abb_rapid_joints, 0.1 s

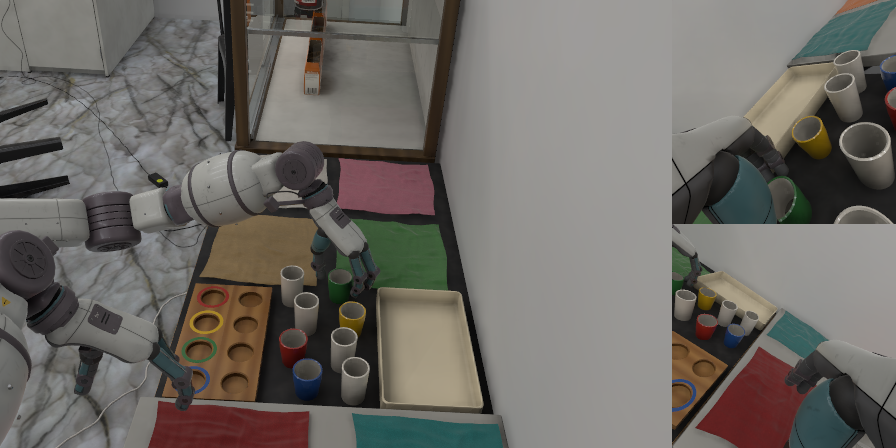R joints 136 37 -81 126 68 -96 87, 636 -9 188, 0 0 -100, 100 0 0, 119, tips 21 -14 152, 30 130 154, 6 130 155. L joints 93 40 -25 72 62 -83 -21, 925 411 51, 0 0 -100, -87 50 0, 66, tips 22 -15 153, 30 -102 155, 6 -101 155. Torso joints 285. Base. Camera 903 -613 927, 1 81 -58, 100 3 5
T_ROB_R: MoveAbsJ [135.7,36.5,-81.1,126.4,68.0,-96.5,86.9], vmax, fine, tool0;
T_ROB_R: g_MoveTo 119.0;
T_ROB_R: Set_thumb [21.3,-13.5,151.9];
T_ROB_R: Set_index [30.0,129.5,153.6];
T_ROB_R: Set_middle [5.7,130.2,154.5];
T_ROB_L: MoveAbsJ [92.7,40.0,-24.5,71.9,62.3,-82.5,-20.6], vmax, fine, tool0;
T_ROB_L: g_MoveTo 65.9;
T_ROB_L: Set_thumb [21.7,-15.3,153.3];
T_ROB_L: Set_index [29.7,-101.6,155.0];
T_ROB_L: Set_middle [6.0,-101.5,154.5];
Set_torso [285.3];
Set_base [0.0,0.0,0.0];

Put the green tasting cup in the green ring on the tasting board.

T_ROB_L: g_MoveTo 58.7;
T_ROB_L: Set_thumb [21.7,-19.1,153.3];
T_ROB_L: Set_index [29.7,-97.2,155.0];
T_ROB_L: Set_middle [6.0,-96.6,154.5];
